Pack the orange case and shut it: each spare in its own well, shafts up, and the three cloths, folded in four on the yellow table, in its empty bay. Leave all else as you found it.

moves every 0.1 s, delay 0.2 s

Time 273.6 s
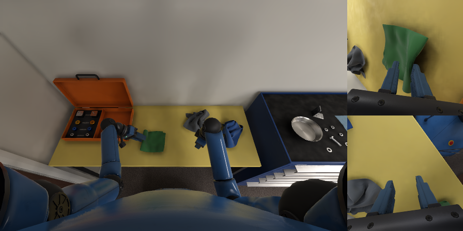C557 R539697331492600505446500416044e556654250 L455709343564577500423564500027e442651268 E500557

L494491496500500513500
L495491495500500514506
L495492495500500514500
L495492495500500514505
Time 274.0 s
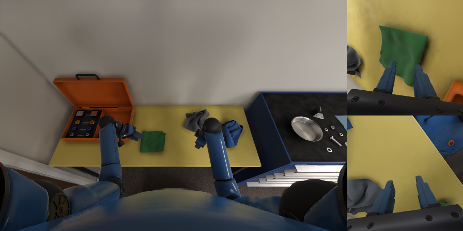C557 R539697331492600505446500416044e556654250 L451704341552585501415553500036e444652265 E500557

L495493494500500513500
L495492495500500513503
L496493496499500512500
L497495496499500509500
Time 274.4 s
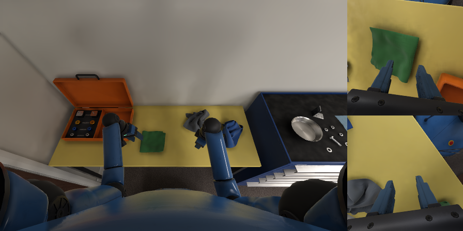C557 R539697331492600505446500416044e556654250 L449701339533594501406533499047e446653261 E500557

L498497498500500505500
hold
hold
L502501500500504500500
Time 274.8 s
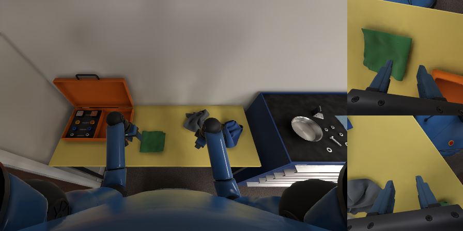C557 R539697331492600505446500416044e556654250 L448698338520598500402520499050e447653259 E500557

L504501501501508500500
L505502501501512501500
L506503502501515501500
L507503502502516501500
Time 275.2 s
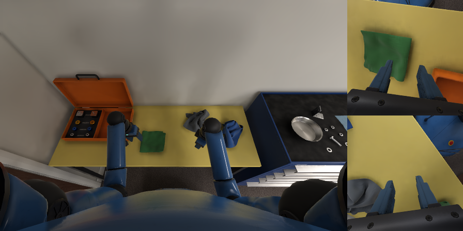C557 R539697331492600505446500416044e556654250 L448699338519598500402519503050e447653260 E500557

L508503502502517502500
L508504502502518502500
L507504502502518501500
L507503502502517501500
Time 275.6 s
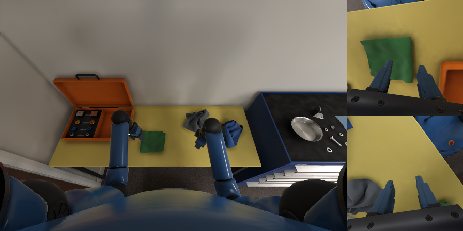C557 R539697331492600505446500416044e556654250 L451700338517599497406517529050e448653261 E500557

L508503502502517502500
L508503502502518502500
L507503502502518501500
L508503502502517501500
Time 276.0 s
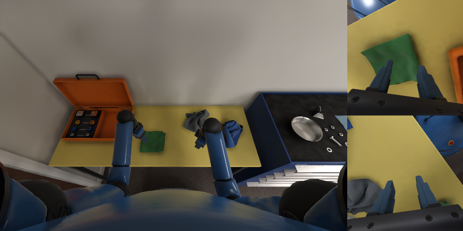C557 R539697331492600505446500416044e556654250 L455702340513599496417513554050e448652262 E500557

L508504502502517502500
L507504502502518502500
L507503502501518501500
L508503503501517501500
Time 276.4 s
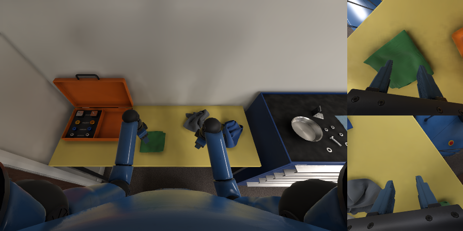C557 R539697331492600505446500416044e556654250 L458704341510599496435510575050e449652263 E500557

L508504503502517502500
L507503502502518502500
L507503502502518501500
L508503503502517501500
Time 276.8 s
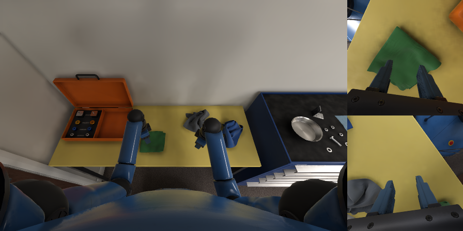C557 R539697331492600505446500416044e556654250 L462705342506600496457507590050e450652265 E500557

L508504503502517502500
L507504503502518502500
L508503502502518501500
L507504502502516501500
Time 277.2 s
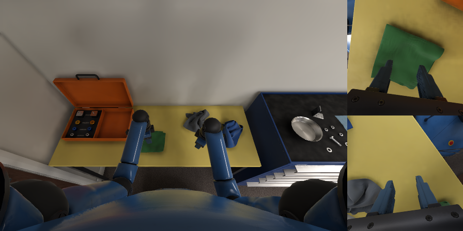C557 R539697331492600505446500416044e556654250 L464707343503600497480504598050e451652266 E500557

L505506501502515501500
L503508501501513501500
L502511501500511500500
L502513501500510500500
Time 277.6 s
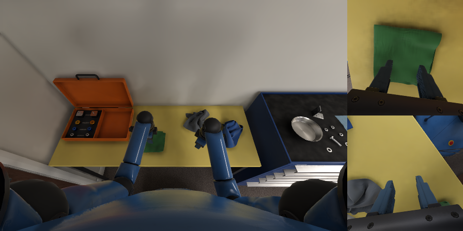C557 R539697331492600505446500416044e556654250 L468709344500600500510500600050e452652266 E500557

L501514500500510500500
L500513500500509500500
L500511500500507500500
L500506500
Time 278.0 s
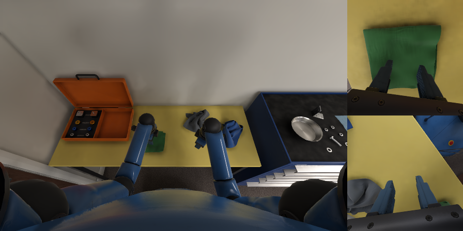C557 R539697331492600505446500416044e556654250 L469715344500600500526501597050e452652266 E500557

hold
hold
L500503500
L500507500
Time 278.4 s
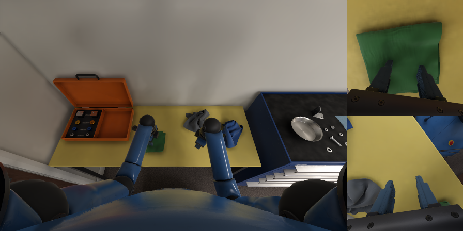C557 R539697331492600505446500416044e556654250 L468718344500600499532501595050e453652267 E500557

L500509500
L500508500
L500504500
hold
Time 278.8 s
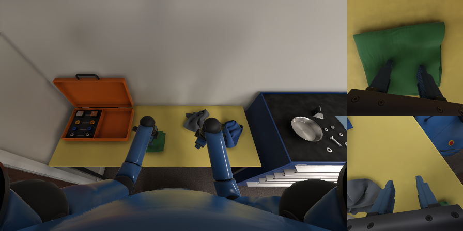C557 R539697331492600505446500416044e556654250 L468720344500600499532501595050e453652267 E500557

hold
L500502499500500500500
L500502499500499500500
L500502498500495500500
L500502496500490500500
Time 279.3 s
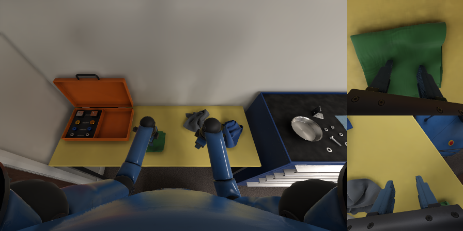C557 R539697331492600505446500416044e556654251 L468721345500600500532500595050e453652267 E500557

L500502494500486500500
L500502494499485500500
L501502494499485500500
L501502493500485500500
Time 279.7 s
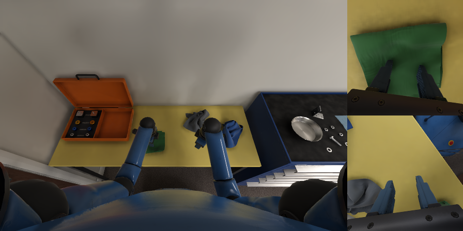C557 R539697331492600505446500416044e556654250 L469721343500600501519499598050e452652266 E500557

L500502493500485500500
L500502494499484500500
L501502494499484500500
L501502493500485500500
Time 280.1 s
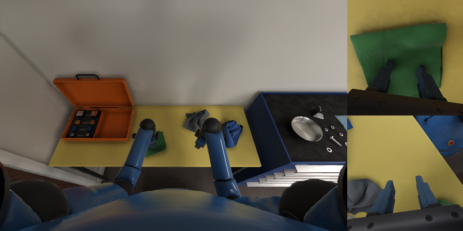C557 R539697331492600505446500416044e556654250 L469721341500600501496499600050e452652264 E500557

L500502493500485500500
L500502494499485500500
L500502494499484500500
L500502493500484500500
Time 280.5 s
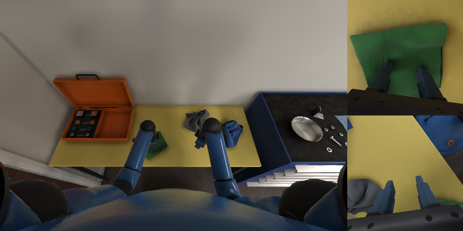C557 R539697331492600505446500416044e556654250 L469721339500600501473499596050e452653261 E500557

L501502493500485500500
L501502492499485500500
L501502490499485500500
L501502489500484500500
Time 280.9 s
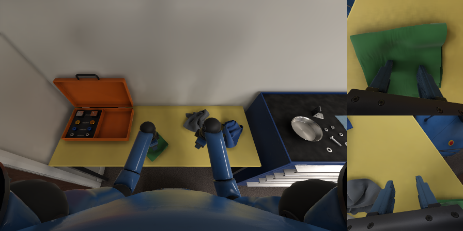C557 R539697331492600505446500416044e556654250 L470721337500600501452499588050e451653259 E500557

L501502487500484500500
L501502484499485500500
L502502482499485500500
L502502481500485500500
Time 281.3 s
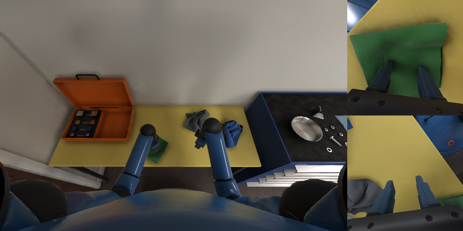C557 R539697331492600505446500416044e556654250 L470721333500600501433499574050e451653256 E500557

L502502481500485500500
L502502481499485500500
L502502480499484500500
L502502480500485500500
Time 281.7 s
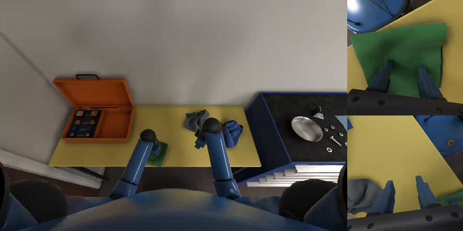C557 R539697331492600505446500416044e556654250 L471721326500600501418499557050e449654249 E500557

L501502483500487500500
L501502486499489500500
L501502491499493500500
L500502496
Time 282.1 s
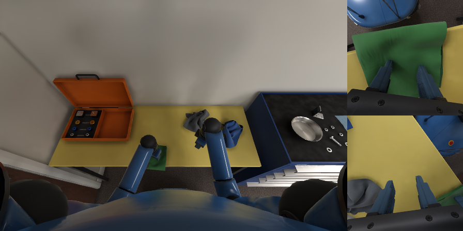C557 R539697331492600505446500416044e556654250 L472721318500600501407499538050e447653243 E500557

hold
hold
L500494498
L500486498
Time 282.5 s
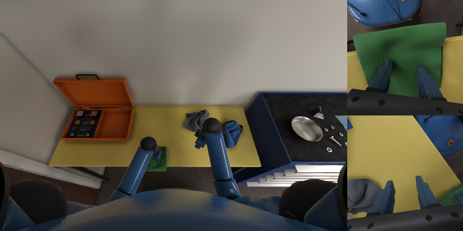C557 R539697331492600505446500416044e556654250 L472721316500600500405500532050e446653241 E500557

L499482499500503500500
L499483499500506500500
L500487500500510500500
L500491500500513500500
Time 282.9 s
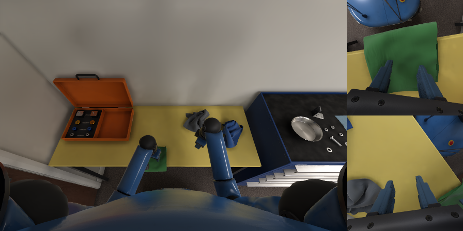C557 R539697331492600505446500416044e556654250 L472715316500600500406500535050e446653240 E500557

L500493501500515500500
L500493500499515500500
L500493500500515500500
L500493500500515500500
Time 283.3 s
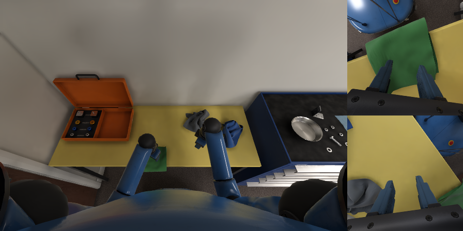C557 R539697331492600505446500416044e556654250 L472711316500600500415500553050e446653240 E500557

L500493499500515500500
L500493500500515500500
L500493500500515500500
L500493500500515500500
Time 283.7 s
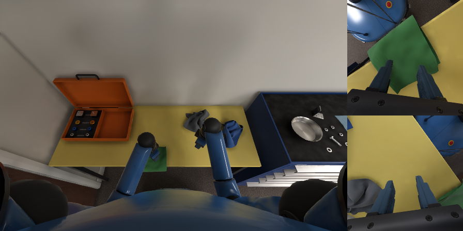C557 R539697331492600505446500416044e556654250 L472709316500600500428500569050e446653240 E500557

L500494500500515500500
L501494500500514500500
L500494500500513500500
L500495500500511500500
